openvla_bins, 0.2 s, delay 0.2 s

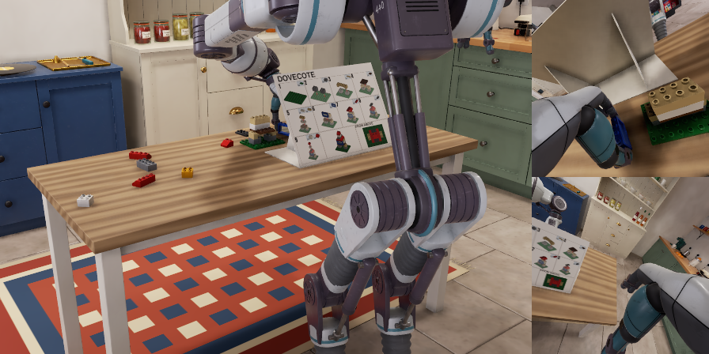R 650 -407 1768, 0 93 36, -26 -35 90, 119, tips 21 -14 152, 30 130 154, 6 130 155. L 74 -177 2059, 1 94 34, -76 -22 61, 38, tips 21 -17 153, 21 -98 154, 9 -55 92. Base. Camera 594, 0 -94 -35

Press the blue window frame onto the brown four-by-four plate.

128 128 128 128 128 128 255 128 128 128 128 128 128 128 128 128 122 100 109 128 102 119 45 129 125 127 128 130 127 128 128 125 128 128 128
